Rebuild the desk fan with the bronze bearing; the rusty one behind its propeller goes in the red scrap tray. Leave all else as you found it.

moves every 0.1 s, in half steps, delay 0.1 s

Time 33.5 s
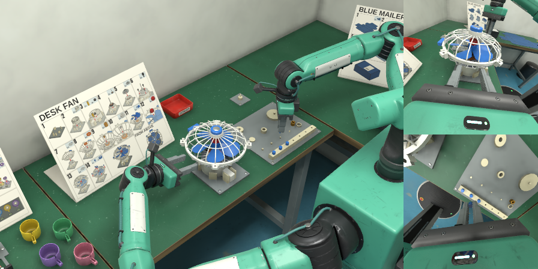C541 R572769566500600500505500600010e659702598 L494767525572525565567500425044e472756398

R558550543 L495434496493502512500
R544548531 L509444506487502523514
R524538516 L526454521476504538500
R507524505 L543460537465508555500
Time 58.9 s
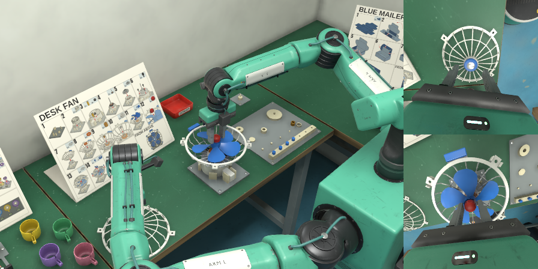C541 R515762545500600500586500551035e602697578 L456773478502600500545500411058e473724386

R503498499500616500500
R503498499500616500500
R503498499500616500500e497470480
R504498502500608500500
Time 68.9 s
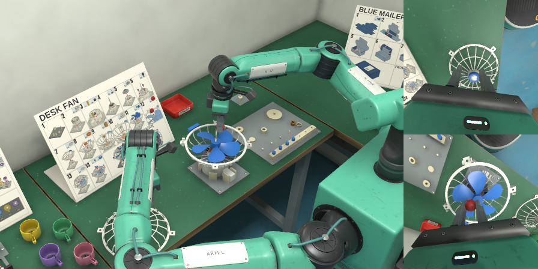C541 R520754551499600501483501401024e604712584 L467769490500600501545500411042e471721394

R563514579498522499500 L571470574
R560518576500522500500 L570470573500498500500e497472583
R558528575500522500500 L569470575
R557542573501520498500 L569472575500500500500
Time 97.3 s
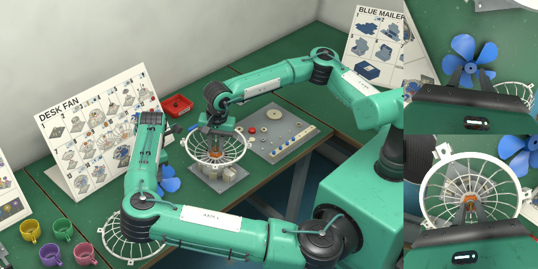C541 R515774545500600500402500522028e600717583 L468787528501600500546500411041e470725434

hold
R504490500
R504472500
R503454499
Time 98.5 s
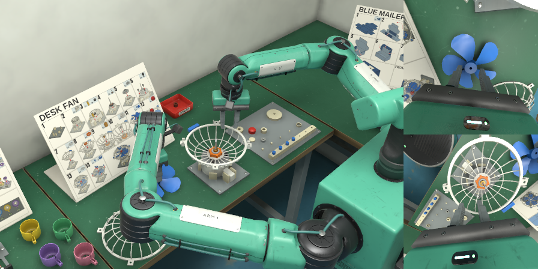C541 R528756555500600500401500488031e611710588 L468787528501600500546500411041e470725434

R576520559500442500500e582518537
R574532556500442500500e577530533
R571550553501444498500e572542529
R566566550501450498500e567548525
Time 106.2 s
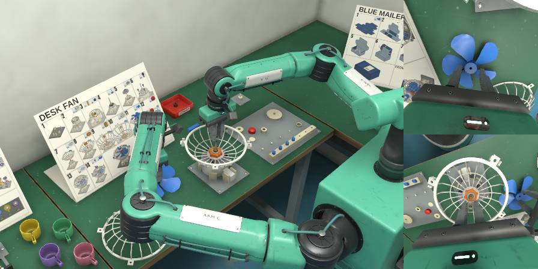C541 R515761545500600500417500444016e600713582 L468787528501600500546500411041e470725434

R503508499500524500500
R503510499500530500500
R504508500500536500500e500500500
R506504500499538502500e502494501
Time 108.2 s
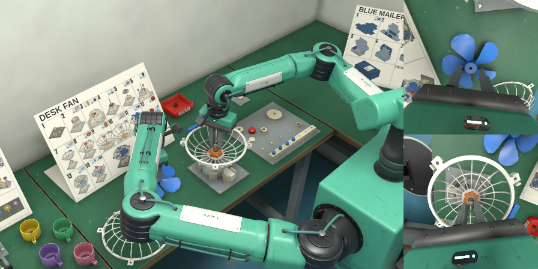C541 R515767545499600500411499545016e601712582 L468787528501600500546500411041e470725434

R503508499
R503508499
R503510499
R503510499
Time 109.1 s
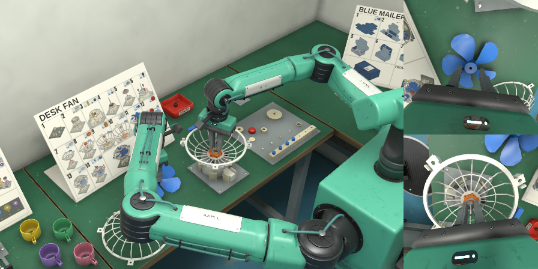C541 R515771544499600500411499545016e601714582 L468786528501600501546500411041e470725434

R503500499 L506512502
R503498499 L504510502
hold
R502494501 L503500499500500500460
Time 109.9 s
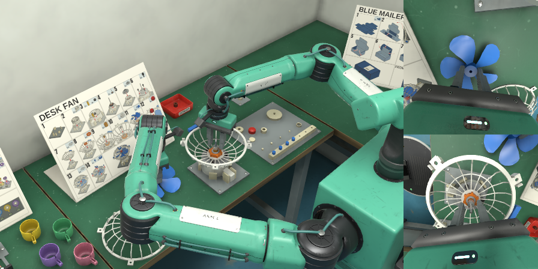C541 R515767544499600500411499545030e601713582 L468790528501600500546500411029e470727434

R515444517500488500500
R526458532500474500506 L502494501
R539478553500454500500 L504480502
R552498569500440500500e556512538 L504460502
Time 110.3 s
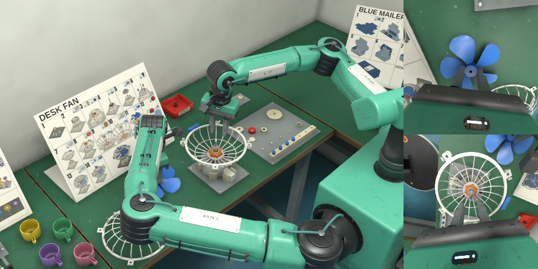C541 R518756548499600500407499536036e604708583 L468790528501600500546500411029e470727434

R559510573500436500500e561516540 L502430501e506468502
R559512573500434500500 L503406499e505460504
R559518573501434498500 L503394499e507456505
R556526575501434498500 L506396500e509456510
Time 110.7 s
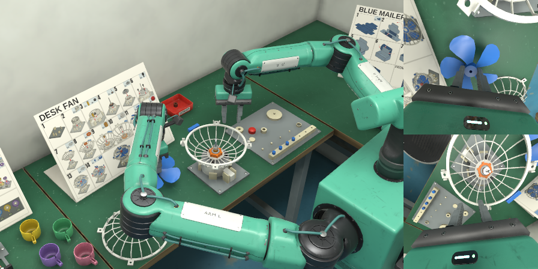C541 R529757564499600500401499488036e618711592 L468776528501600501546500411029e470720434

R553542571500436500500 L527404509e511458520
R553558567500440500500 L551416518e514462529
R550570563500444500500 L578440527e515470536
R547574560500446500500 L593464531e516478541
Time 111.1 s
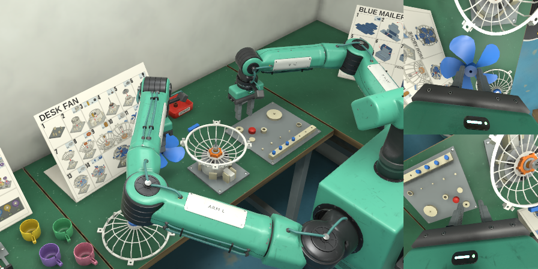C541 R541767579499600500418499443036e632718598 L474755530501600500546500411029e472711437

R540574551502454501500 L599478532
R532570539502462501500 L599486532
R519556523501478498500 L601492532
R508536507501492498500 L599496532e525484555
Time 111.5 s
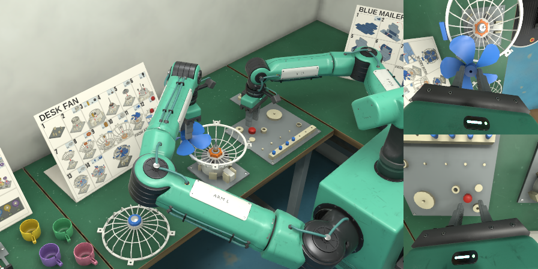C541 R550783591499600500443499418036e643727601 L495749537500600500546500411029e476706446

R501516498 L588506527500500500500e524490553
L573514521e520502547
R501498498 L543524511
L516526502
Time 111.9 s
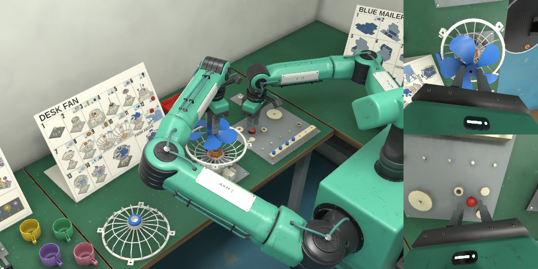C541 R551788592500600500446500416036e643730602 L514751544500600499546500411029e481704457

L503516499
hold
hold
hold
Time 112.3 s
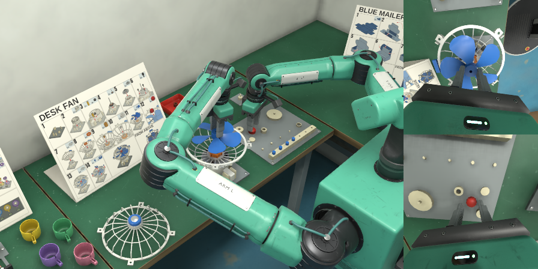C541 R551788592500600500446500416036e643730602 L516755544500600500546500411029e481706458

hold
L499498497
R498498495 L498498495
L498498495
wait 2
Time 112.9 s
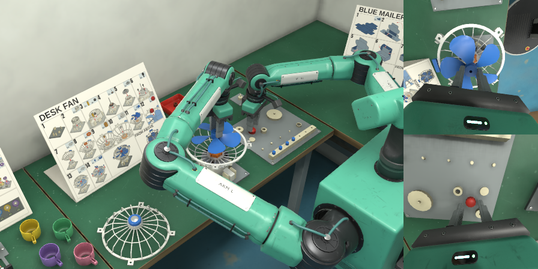C541 R550788592500600500446500416036e643730602 L516755544500600500546500411029e481706457

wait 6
L502500496
L503502497
L503504497500508500500
L503504497500522500500
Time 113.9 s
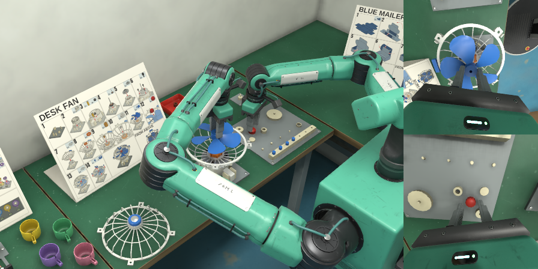C541 R550788592500600500446500416036e643730602 L516755544500600500546500411029e481706457

L501504498500534500500
L501504498500538500500
L501504498500538500500
L499506497500538500500
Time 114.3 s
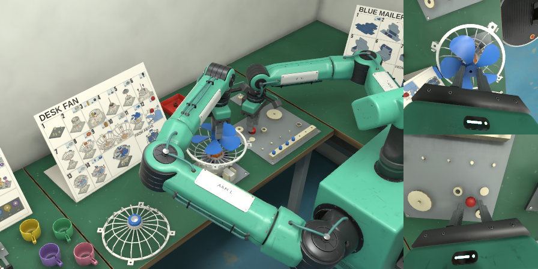C541 R550788592500600500446500416036e643730602 L516756544500600500524500403029e480708458

L499508497498534499500
L501514498498526499500e500506504
L501518498500526500500
L501498498500496500500
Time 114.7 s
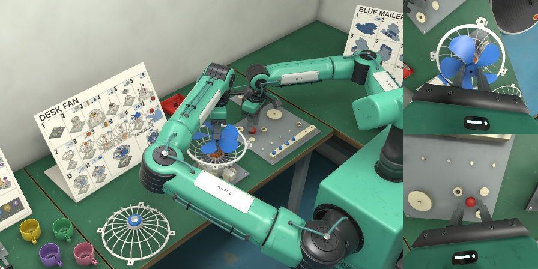C541 R550788592500600500446500416036e643730602 L516756544501600500500500400029e480709458

hold
hold
hold
hold
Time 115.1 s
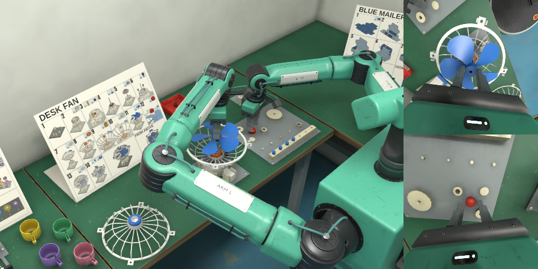C541 R550789592500600500446500416036e643730602 L516756544501600500501500400029e480709458

hold
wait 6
L498498499
L498496499500502500500
L499498497500516500500
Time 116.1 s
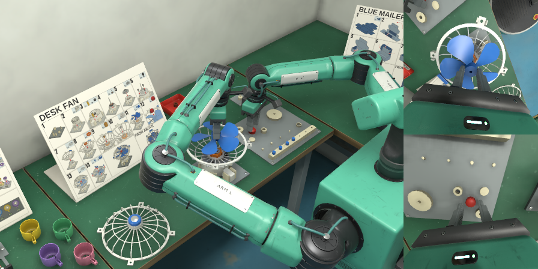C541 R550788592500600500446500416036e643730602 L516756544501600500501500400029e480709458

L501500498500530500500
L502500496500536500500
L502500496500538500500
L500500500500538500500
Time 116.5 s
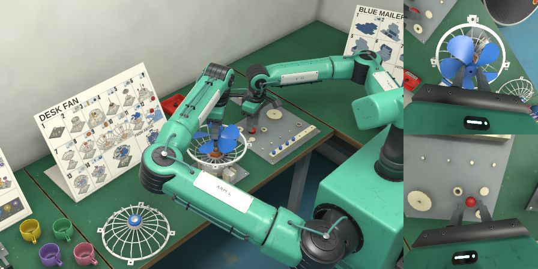C541 R550788592500600500446500416036e643730602 L516756544501600500479500402029e480710458

L500500504500538500500
L504500502500538500500
L505500498502538501500
L500500496502538501500
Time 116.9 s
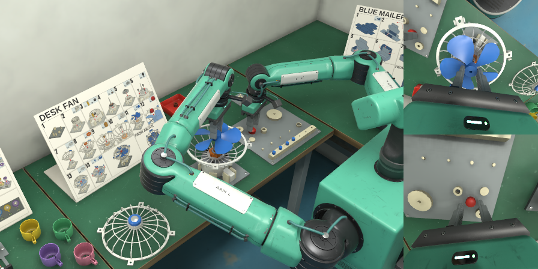C541 R550788592500600500446500416036e643730602 L516757545501600500451500413029e480712459

L496500494500538500500
L499500497500538500500
L503500499500536500500
L504504500500528500500
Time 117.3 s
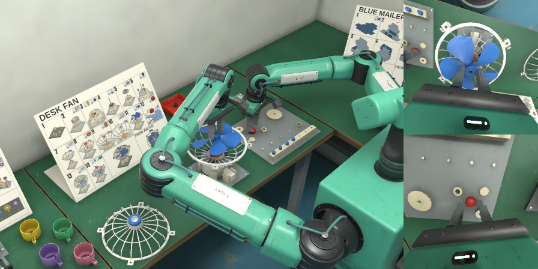C541 R550788592500600500446500416036e643730602 L516757544501600500428501431029e479714459

L503508499500522500500e502502505
L501510498500528500500
L501508498500534500500
L502506496500536500500
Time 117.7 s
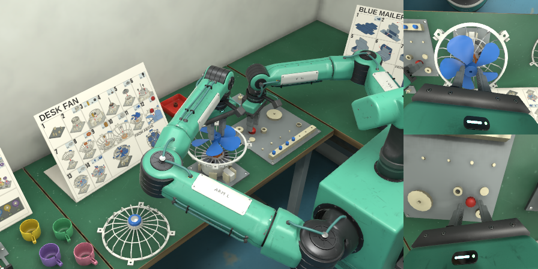C541 R550788592500600500446500416036e643730602 L516759545501600500415501448029e479715459

L504502495500538500500
L503502499500538500500
L498502504500538500500
L501502503500538500500
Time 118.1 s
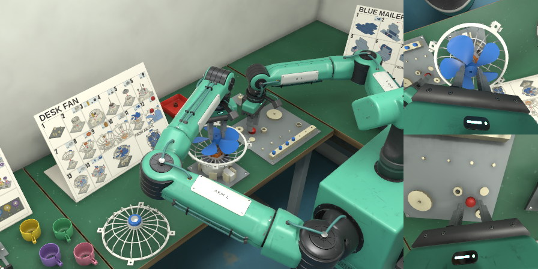C541 R550788592500600500446500416036e643730602 L516759545501600500403501475029e479716459

L505504498500538500500
L502504494500538500500
L498504495500538500500e497506497
L499506497500538500500
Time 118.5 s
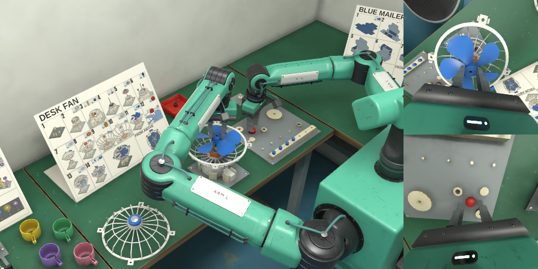C541 R550788592500600500446500416036e643730602 L516759545501600500400501504029e479718460

L503506499500536500500
L503508497500530500500
L502508496500520500500
L502510496500510500500
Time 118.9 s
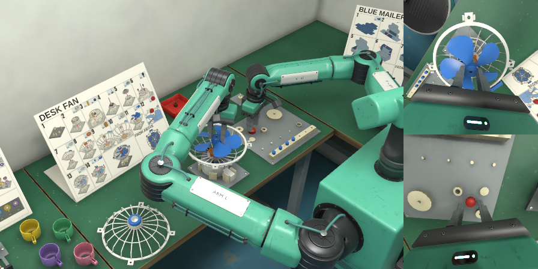C541 R550789592500600500446500416036e643730602 L516761545501600500404501528029e479719460

L501510498
L501510498
L502510496
L502508496
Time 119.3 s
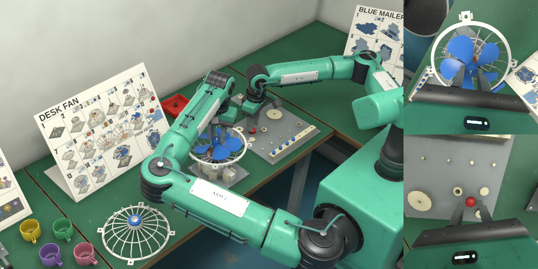C541 R550788592500600500446500416036e643730602 L516763545501600500405501531029e479720460

L501508498
hold
hold
L501498498
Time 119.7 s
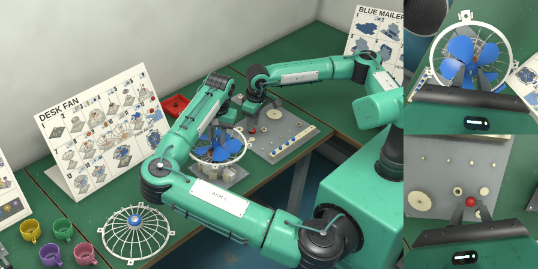C541 R550788592500600500446500416036e643730602 L516764545501600500405501531029e478721460

hold
hold
hold
R502508496 L501498498500500500513
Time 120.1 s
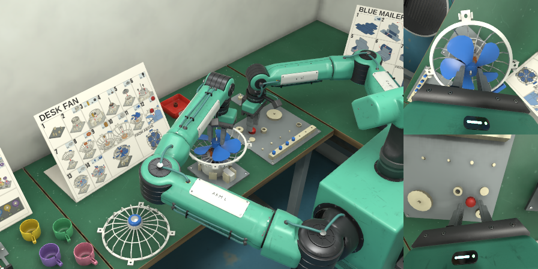C541 R550788592500600500446500416036e643730602 L516764545501600500405501531029e478721460

R502518496
R501522498
R501518498
R501510498
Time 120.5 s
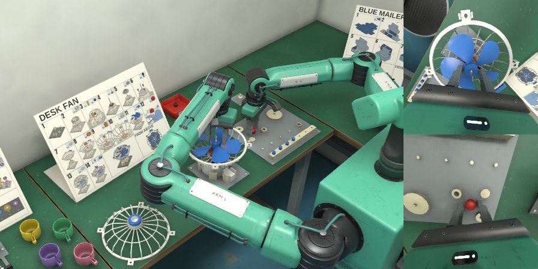C541 R550793592500600500446500416036e643731602 L516764545501600500405501531042e478721460

R501502498500500500464 L501496498
L502484496
L500468496
L492456488
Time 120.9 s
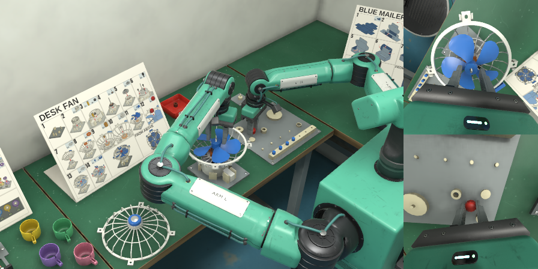C541 R550793592500600500446500416024e643732602 L516762545501600500405501531042e479721460

L482456475
L461472452
R501496498 L441490433500500500516
R499482497 L431506420e469512416
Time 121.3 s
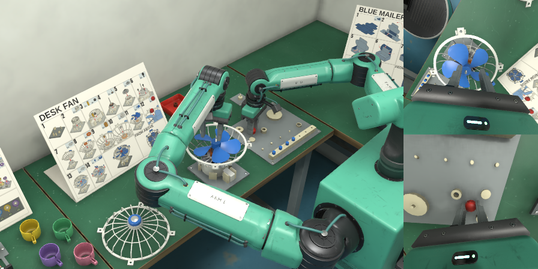C541 R550793592500600500446500416024e643732602 L510755537501600500405501531042e476718454

R496462494500498500500 L431512420e472512409
R489440480500494500500 L435514422e478514411
R477422465500488500500 L435516422
R469416455500484500500 L434520424
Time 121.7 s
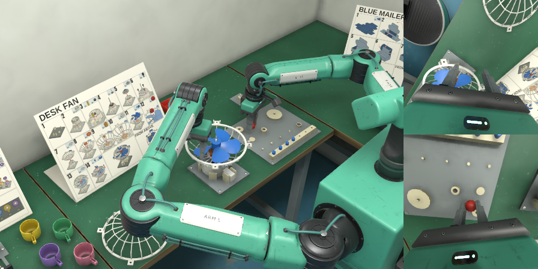C541 R548784589500600500449500414024e641729601 L495758520501600500405501531058e470720434

R464418451500482500500 L434522424
R463418448500482500500 L434522424
R462424446500480500500 L434522424e501516418
R456434437500478500500 L436524424500500500500e505510418
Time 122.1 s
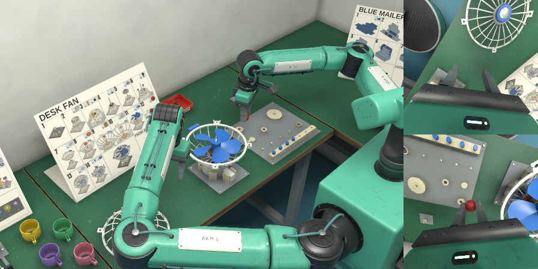C541 R540766578500600500461500408024e632720599 L479763504501600501405501531058e468725414

R451448428500476500500 L436524424
R445464424500474500500 L436524424
R442474420501470503500e425480461 L437526427
R444480421501470503500 L445530434
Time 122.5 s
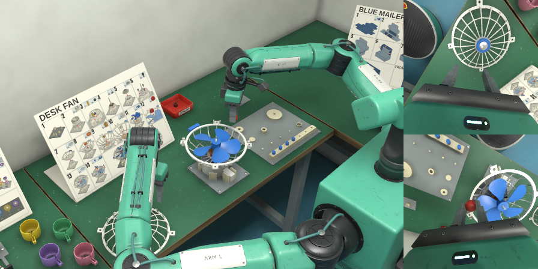C541 R528756562501600500480500402024e617714592 L464769487501600501405501531058e470728396

R445484422500472500500 L455534445
R453498434500476500500 L474532468
R466512450499482502500 L492528488
R485520474499490502500 L502514501
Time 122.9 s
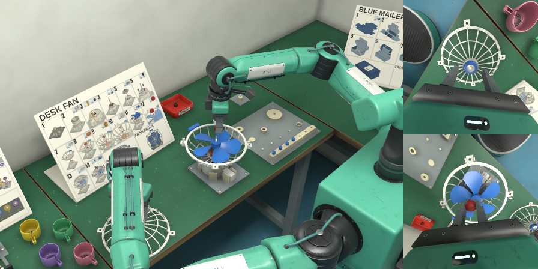C541 R516754546501600501500501400024e602712583 L456777477501600501405501531058e473731385

R497524492
R503516499
hold
L503498499
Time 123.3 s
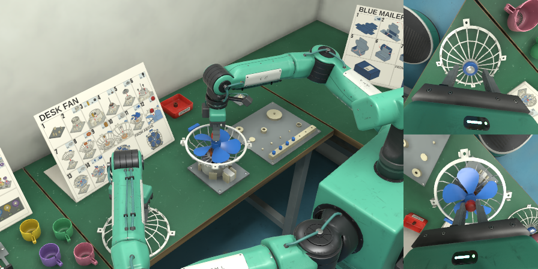C541 R515758544500600501502501400024e599714581 L456778477501600501405501531058e473732385

hold
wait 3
R506498502 L506496502
hold
hold
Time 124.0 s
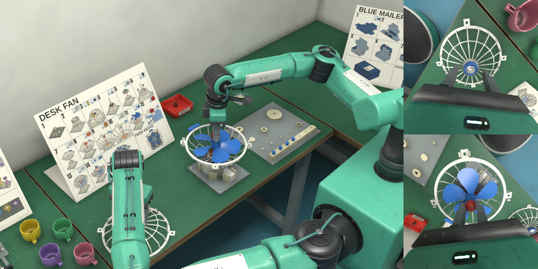C541 R515758544500600501502501400024e600714582 L456778477501600501405501531058e473732385

hold
L502498501
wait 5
R504500502
R506502502
R506504502
